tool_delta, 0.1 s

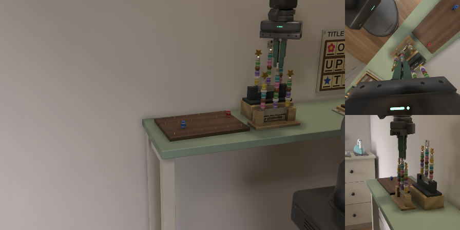R 309 227 1118, 0 100 0, -91 0 42, 4. Camera 1262, 0 33 95, 100 1 0

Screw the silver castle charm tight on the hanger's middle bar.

R501501500500500554496
